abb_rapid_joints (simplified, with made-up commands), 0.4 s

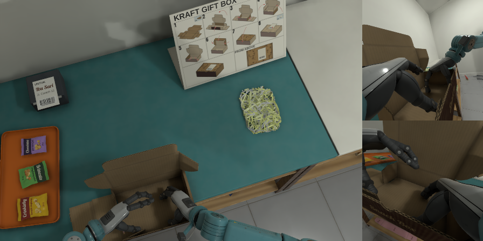R joints 19 31 -54 111 3 -49 76, 414 -39 21, 6 51 -86, 100 -1 6, 65, tips 16 8 123, 21 88 126, 4 88 125. L joints 13 22 -22 93 97 -52 -49, 411 38 83, -9 -74 -67, -60 58 -56, 96, tips 16 7 124, 21 -102 125, 4 -106 126. Torso joints 330. Base. Camera 185 -13 1338, 36 -12 -93, -30 -95 0
T_ROB_R: MoveAbsJ [18.7,30.6,-54.0,110.8,2.9,-48.7,75.7], v10, fine, tool0;
T_ROB_R: g_MoveTo 65.4;
T_ROB_R: Set_thumb [15.6,7.6,122.9];
T_ROB_R: Set_index [21.0,88.0,125.7];
T_ROB_R: Set_middle [4.0,88.0,125.3];
T_ROB_L: MoveAbsJ [12.6,21.6,-22.4,93.4,96.8,-52.3,-49.3], v10, fine, tool0;
T_ROB_L: g_MoveTo 95.7;
T_ROB_L: Set_thumb [16.3,6.8,123.7];
T_ROB_L: Set_index [20.9,-101.9,125.4];
T_ROB_L: Set_middle [4.1,-105.8,125.7];
Set_torso [330.3];
Set_base [0.0,0.0,0.0];

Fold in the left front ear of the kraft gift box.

T_ROB_R: MoveAbsJ [19.4,30.4,-54.6,108.8,5.4,-48.7,75.2], v30, fine, tool0;
T_ROB_R: g_MoveTo 82.9;
T_ROB_R: Set_thumb [14.5,-2.8,120.9];
T_ROB_R: Set_index [21.0,88.2,125.7];
T_ROB_R: Set_middle [0.0,102.8,126.3];
T_ROB_L: MoveAbsJ [12.2,21.8,-19.1,91.4,99.2,-51.4,-49.8], v40, fine, tool0;
T_ROB_L: g_MoveTo 96.0;
T_ROB_L: Set_thumb [15.1,7.1,122.7];
T_ROB_L: Set_index [21.2,-105.7,123.9];
T_ROB_L: Set_middle [4.2,-105.9,125.7];
Set_base [0.1,0.1,0.0];
